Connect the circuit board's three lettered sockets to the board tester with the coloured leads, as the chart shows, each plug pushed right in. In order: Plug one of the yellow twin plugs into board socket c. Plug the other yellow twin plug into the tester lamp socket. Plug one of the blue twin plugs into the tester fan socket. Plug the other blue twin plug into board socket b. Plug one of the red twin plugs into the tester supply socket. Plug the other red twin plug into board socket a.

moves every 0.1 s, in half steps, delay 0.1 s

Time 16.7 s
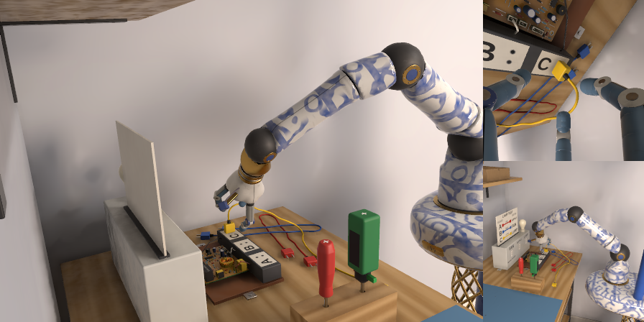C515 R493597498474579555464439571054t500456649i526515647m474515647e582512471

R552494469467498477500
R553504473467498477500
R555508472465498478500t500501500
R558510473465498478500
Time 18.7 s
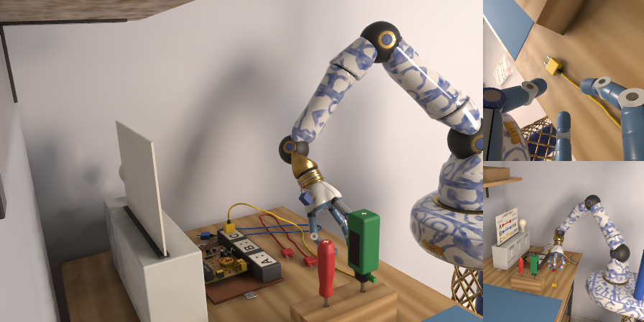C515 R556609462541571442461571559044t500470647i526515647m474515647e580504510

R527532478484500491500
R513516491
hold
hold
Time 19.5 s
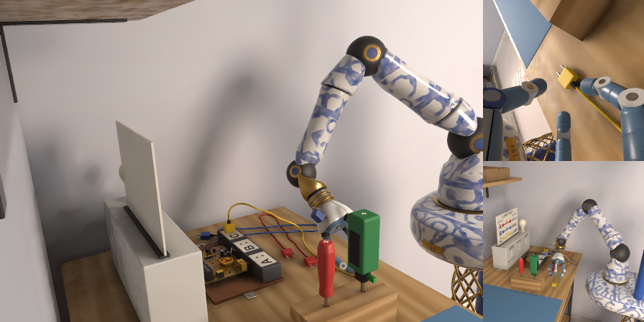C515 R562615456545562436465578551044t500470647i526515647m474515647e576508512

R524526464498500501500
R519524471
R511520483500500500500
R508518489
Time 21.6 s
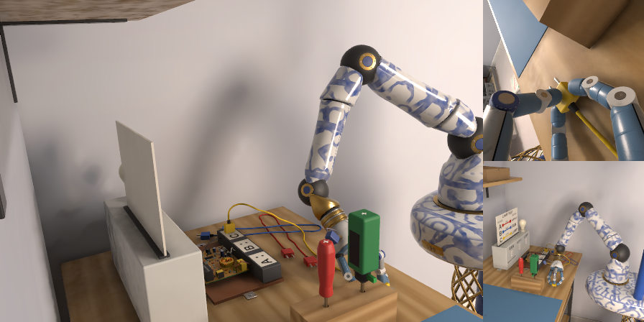C515 R567624448545562436464578551018t500489641i519504645m481503645e572513509

R500488500t500509496i472492484m528492484
R500480500t500507496i471491483m529492483
R500474500i471491482m529492482
R500468500
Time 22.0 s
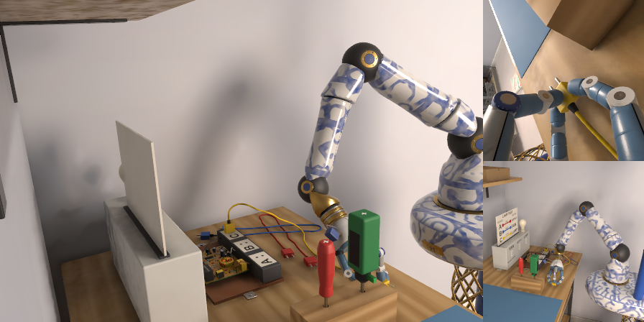C515 R567621448545562436464578551015t500492640i519503645m481502644e574510508

R500464500
R500462500
R500472500i470492482
R500486500
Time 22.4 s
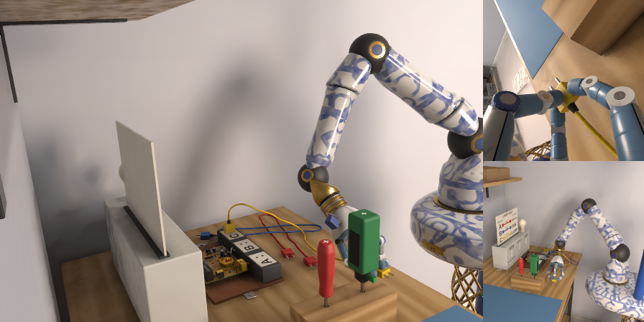C515 R567613448545562436464578551015t500492640i519503644m481502644e578505508

hold
Rm530492482
hold
R491492509502504504500i470493482
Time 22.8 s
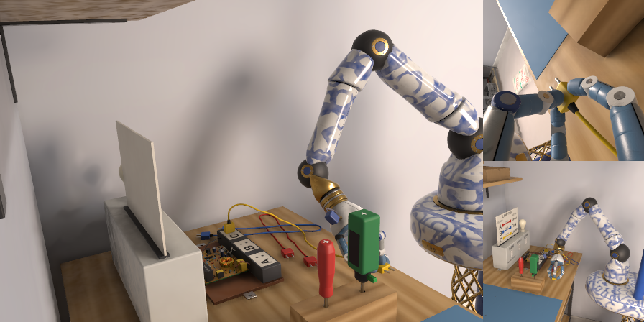C515 R567612448545562436464578551015t500492640i519503644m481502644e579505508

R474476523505510509500m530493482
R453466544510518515500t500505497
R433462560515524519500
R421462569516526521500
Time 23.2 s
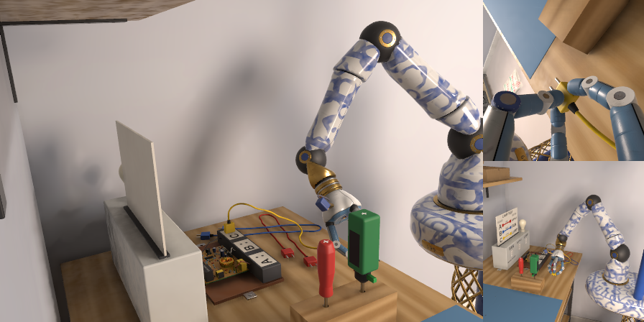C515 R560608455534569436464572559015t500492640i519503644m481502644e583500509

R418464570518526520500
R419466572519526522500
R418466570519524522500i469493482
R417464569518524520500
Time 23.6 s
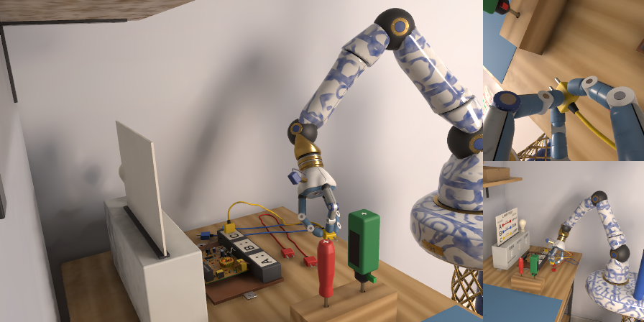C515 R542601470510580441466559574015t500492640i519503644m481502644e592493511

R416464567518524520500
R416464567519524522500
R415462565519524522500
R414460563518524520500i469494482
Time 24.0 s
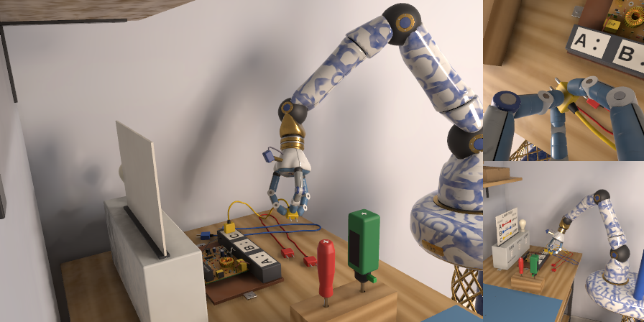C515 R524593485489587452473544586015t500492640i519503645m481502644e596491511

R414462563519526522500
R414460563519526522500m531494482
R415460561519524522500
R413460557519524522500
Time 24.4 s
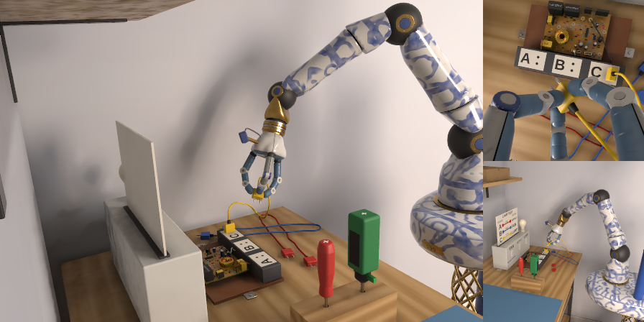C515 R505585499469589467484529594015t500492640i519503645m481503644e596491510

R412458556517526523500i469494481
R411458554518526524500
R410458552518526524500t500504498m531494481
R410458548519526526500
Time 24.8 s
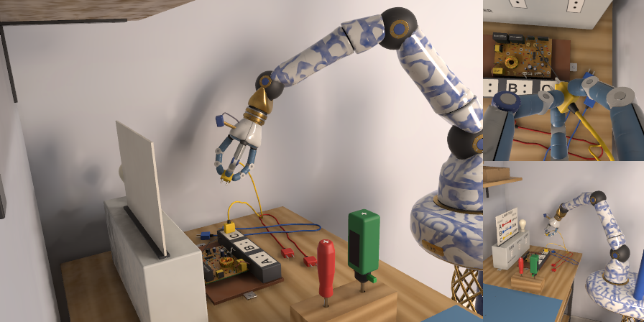C515 R486576511451586485498516599015t500492640i519503644m481503644e592493507

R413462541517526527500
R418468534516526530500
R423474526517524532500
R432484513516522532500i468494481
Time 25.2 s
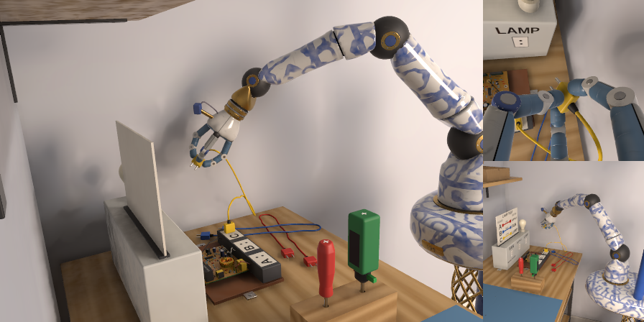C515 R465567521433574508516504599015t500492640i519503644m481503644e584500500

R443496500514520533500m532494481
R456512486511514537500
R470530475511510540500
R484548468512506542500t500503498
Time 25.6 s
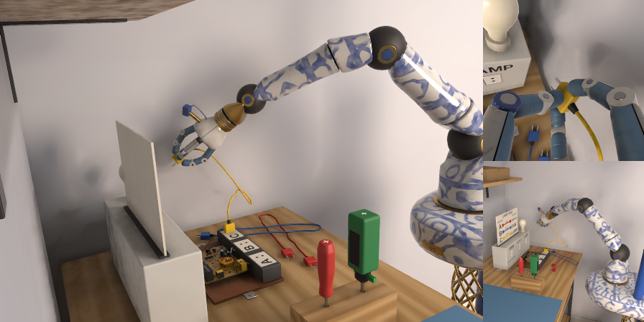C515 R455568520418553521526502596015t500492640i519503645m481503644e580505491

R494564455512504542500m532495481e479542441
R502576451511500540500e472556440
R509588447511496540500
R510596449512496539500t500503499
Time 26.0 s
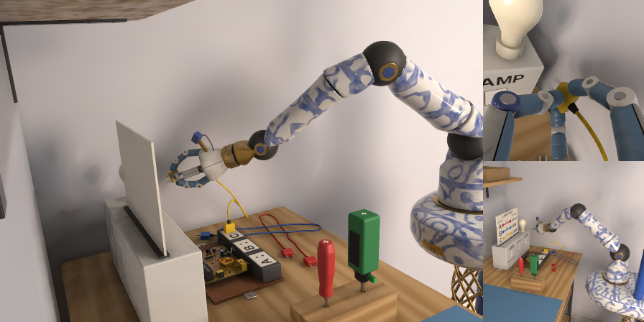C515 R454580512408530524526503596015t500492640i519503645m481503644e576511483

R508602448511496537500
R502594453510496531500
R497574465507498521500
R496550480503500514500i468494480m533495480
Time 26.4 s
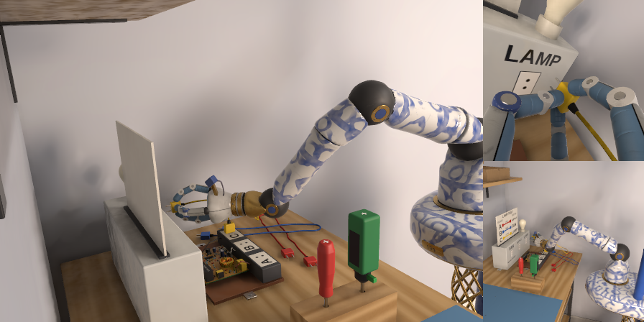C515 R454599502403505523523502597015t500492640i519503645m481503644e567535473

R499524489
R501508497
Rm532495481
Rt500502499
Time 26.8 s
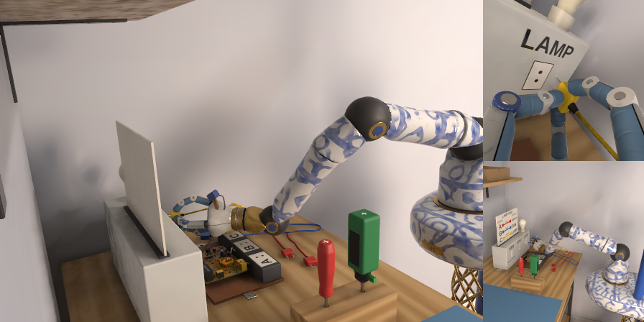C515 R454602501403501523523502597015t500492640i519503644m481503644e566540472

Rm533495480
R499500498
R493506492504502498500
R488514486503502496500e500518488
R485514485503500496500m533496481
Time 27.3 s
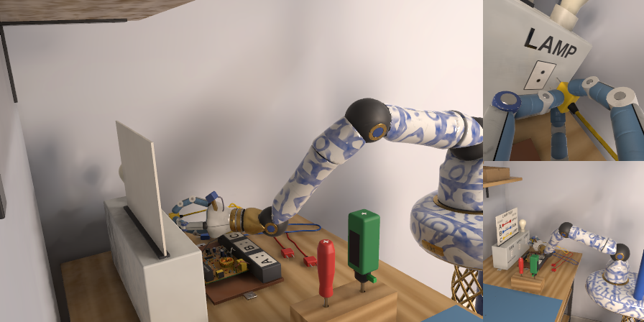C515 R453603500403502524524501597015t500492640i519503644m481503644e566540472

R483508486
R484502491
R484500493i468494481m532496481
R486498492
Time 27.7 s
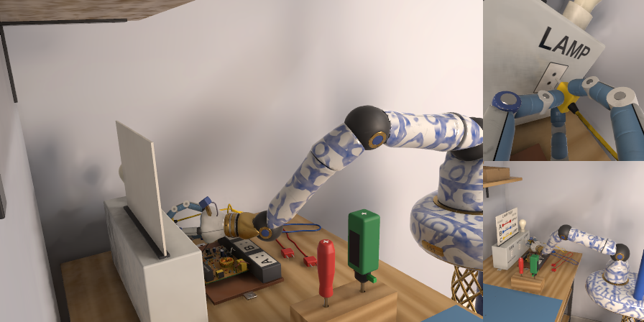C515 R449605497403503524524500597015t500492640i519503645m482503644e565544471

R487500493
R491502496t500501499
Ri468494481
Rt500501500
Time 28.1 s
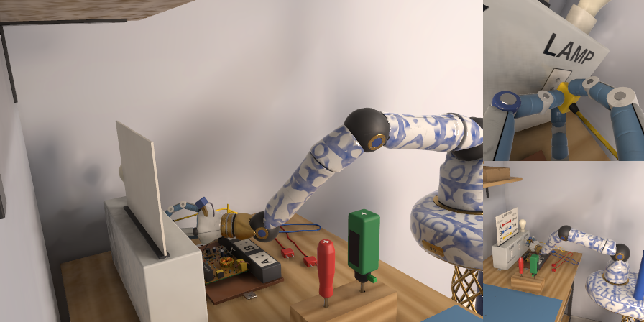C515 R447604496403503524524500597015t500492640i519504644m482503644e565545471

R496502497
hold
R491502496
R485500494
R481500495
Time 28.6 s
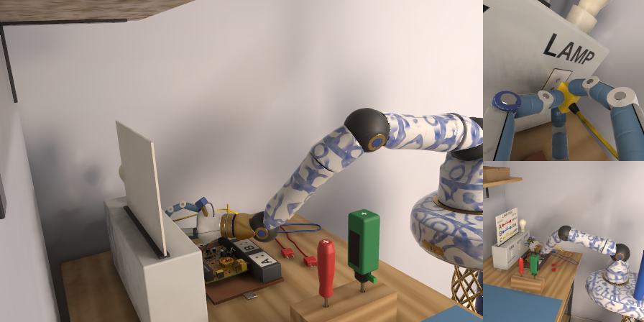C515 R447604496403502524524500597015t500492640i519504645m482504644e565546471

R481500495
R478502494
R477502495t500505497i471490483m528489483
Rm528490483
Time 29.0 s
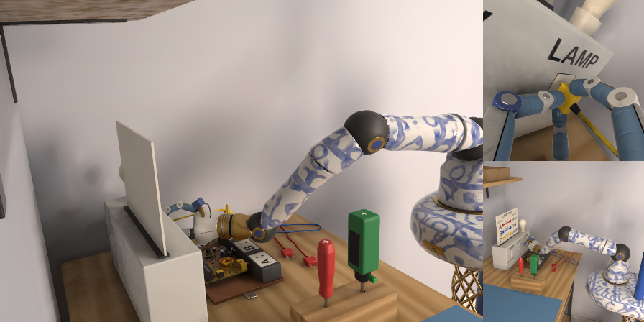C515 R445604495403503524524500597014t500493639i519505644m482505644e564548471

R483500498499500498500
hold
hold
Rt500504498i478491489m522492489
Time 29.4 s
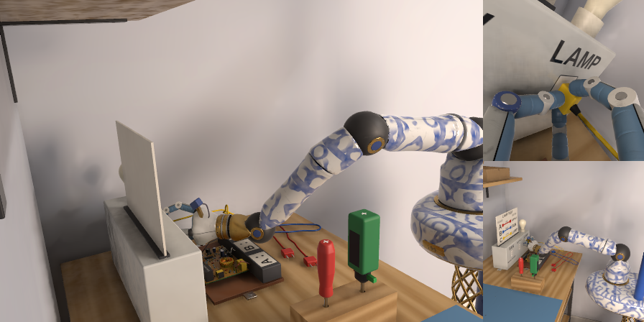C515 R445604495403503524524500597014t500493639i519505644m482504644e564547471

Rt500501499i492497497m508497497
Rt500499500i500500501m500500501
Rt500498500i500501500m499500500
Rt500497502i501501500m499501500
Rt500496501m499501499
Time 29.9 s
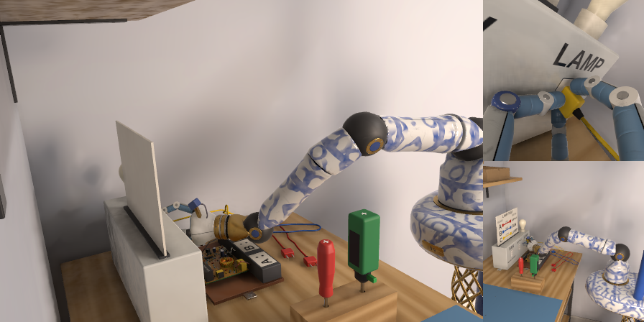C515 R444604494403503523523500597017t500493638i521505645m480504645e564548472

Rt500489504i504504500m496504500
Rt500480507i506508501m494508501
Rt500474509i506509502m495508502
Rt500470510i502506501m498506501
